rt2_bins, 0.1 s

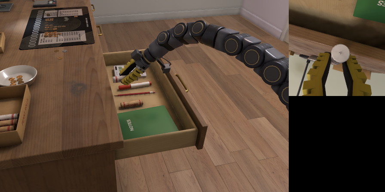R 602 225 786, 36 62 -70, -93 32 -20, 16. Camera -6 536 1221, 68 -43 -60, -52 -85 2

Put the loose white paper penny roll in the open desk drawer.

0 135 122 113 127 126 124 217
